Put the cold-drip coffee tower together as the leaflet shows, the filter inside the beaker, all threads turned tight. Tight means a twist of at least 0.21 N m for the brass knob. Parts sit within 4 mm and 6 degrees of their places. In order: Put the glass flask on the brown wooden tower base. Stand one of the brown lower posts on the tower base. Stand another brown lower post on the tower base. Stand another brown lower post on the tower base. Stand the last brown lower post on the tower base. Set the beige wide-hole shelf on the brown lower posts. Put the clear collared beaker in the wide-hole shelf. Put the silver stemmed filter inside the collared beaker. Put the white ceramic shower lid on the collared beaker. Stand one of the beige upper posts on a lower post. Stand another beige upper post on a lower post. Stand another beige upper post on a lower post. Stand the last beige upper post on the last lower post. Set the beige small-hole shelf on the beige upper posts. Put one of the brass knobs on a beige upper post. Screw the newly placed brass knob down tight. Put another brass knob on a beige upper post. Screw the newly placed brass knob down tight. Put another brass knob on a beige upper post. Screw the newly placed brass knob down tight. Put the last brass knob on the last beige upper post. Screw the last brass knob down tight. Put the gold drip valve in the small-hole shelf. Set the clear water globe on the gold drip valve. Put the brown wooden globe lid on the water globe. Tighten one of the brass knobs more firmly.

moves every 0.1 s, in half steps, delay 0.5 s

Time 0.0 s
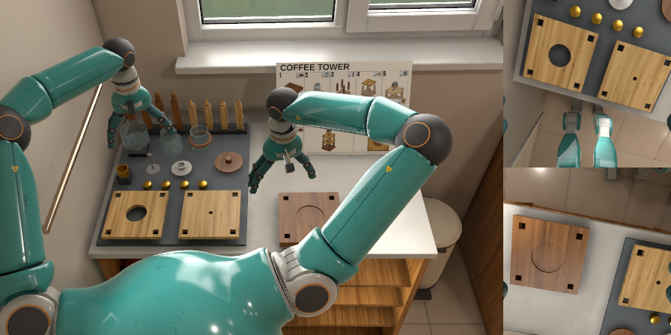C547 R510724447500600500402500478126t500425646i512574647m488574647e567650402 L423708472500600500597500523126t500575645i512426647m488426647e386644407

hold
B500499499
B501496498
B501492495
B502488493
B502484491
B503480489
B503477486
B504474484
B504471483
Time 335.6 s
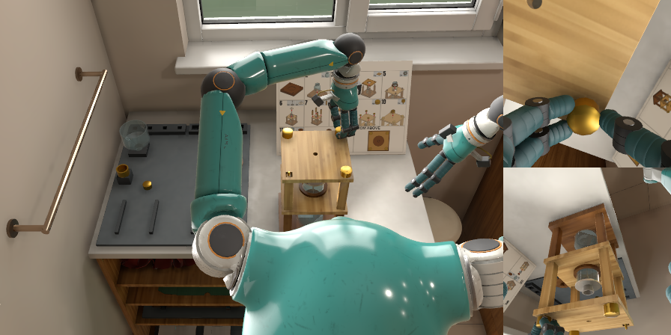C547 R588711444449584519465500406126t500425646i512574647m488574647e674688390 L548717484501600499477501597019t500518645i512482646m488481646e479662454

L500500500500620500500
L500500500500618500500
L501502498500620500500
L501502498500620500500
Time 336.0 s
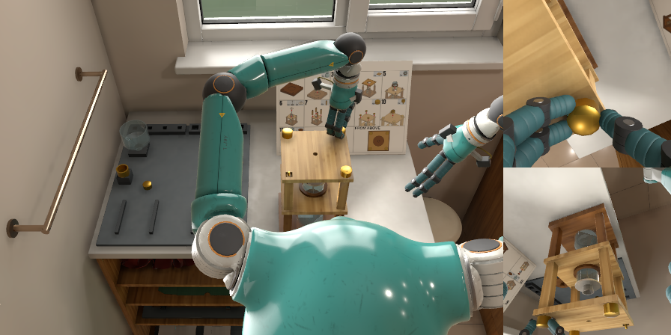C547 R588711444449584519465500406126t500425646i512574647m488574647e674688390 L548717484501600499562501579019t500518645i512482646m488481646e480665456

L501500498501620498500
L498500499501618498500
L498502499500618500500e497504501
L498502499500620500500
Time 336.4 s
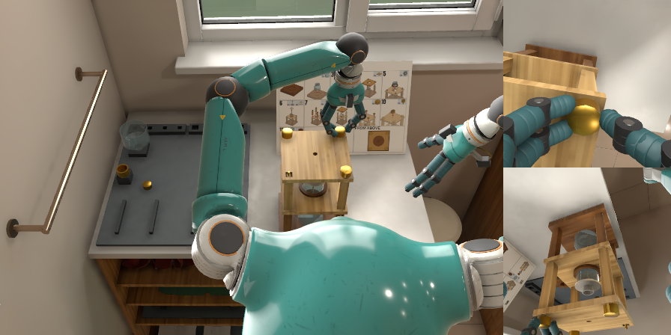C547 R588711444449584519465500406126t500425646i512574647m488574647e674688390 L548717484499600499600501501019t500518645i512483646m488481646e480669457

L498500499500620500500
L497502501500620500500
L497502501500618500500
L497500501500618500500
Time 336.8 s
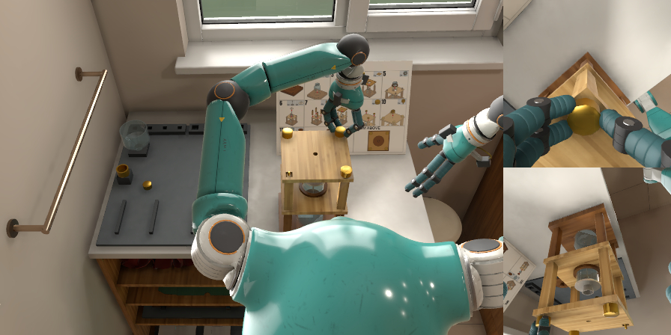C547 R588711444449584519465500406126t500425646i512574647m488574647e674688390 L548717484499600500563500422019t500518645i512483646m488481646e480672458

L499500502500612500500
L499500502500570500500
L500498500500516500500t500491497i500506498m500507498
L502498501500456500500t500497499i500502499m500502499
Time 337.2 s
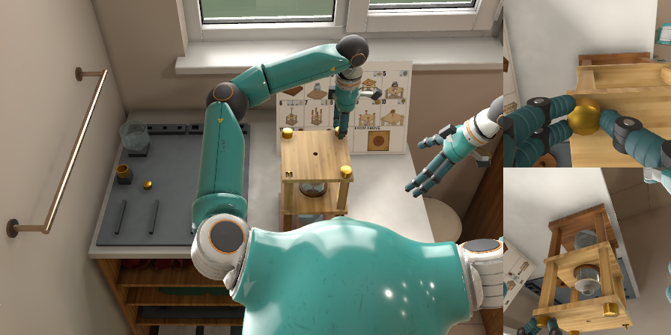C547 R588711444449584519465500406126t500425646i512574647m488574647e674688390 L548718483499600501479501402019t500518645i512483646m488482646e480674458

L502498501500406500500t500501500i500499500m500499500
L503500499500384500500t500502500i500498500m500498500
L502500501500380500500t500503500i500497500m500497500
L502500501500380500500t500504500i500496500m500496500
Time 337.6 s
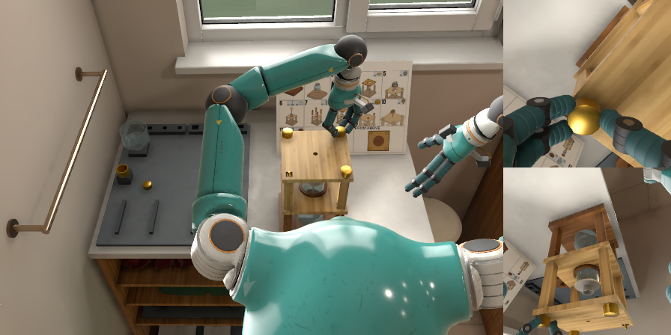C547 R588711444449584519465500406126t500425646i512574647m488574647e674688390 L548718484500600501419500442019t500518645i512483646m488482646e479676459

L502500501500380500500t500505500i500495500
L503500502500382500500e503484495
L502500501500382500500t500502500
L502500501498380499500m500499500
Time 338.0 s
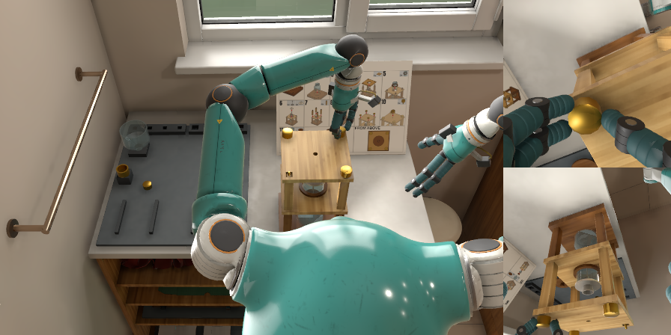C547 R588711444449584519465500406126t500425646i512574647m488574647e674688390 L548717483499600501462501407023t500520645i512481646m488480646e480674458

L501502503498380499500
L498500503500380500500
L498500503500382500500
L499500502500382500500
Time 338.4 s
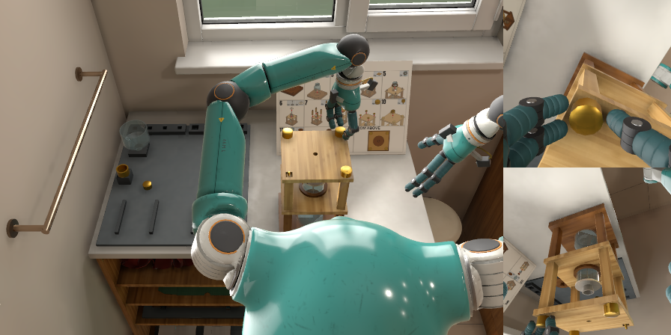C547 R588711444449584519465500406126t500425646i512574647m488574647e674688390 L548717484499600500549501413032t500525646i512477646m488476646e481672458

L499500502499382502500
L500500500500380500500e497480494
L497500501500380500500
L497500501500380500500
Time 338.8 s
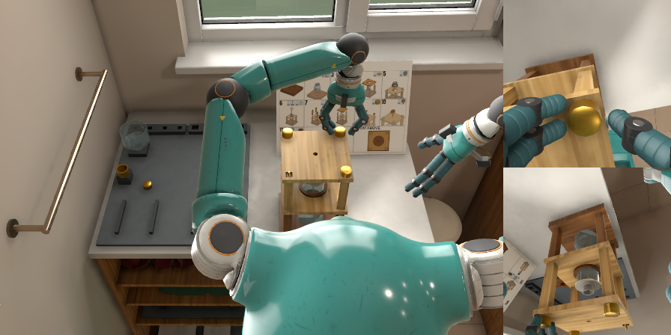C547 R588711444449584519465500406126t500425646i512574647m488574647e674688390 L548717484499600499599500484033t500526646i512476646m488476646e480669457

L497500498500380500500
L498500499500380500500
L498500499500380500500
L498500499498382499500
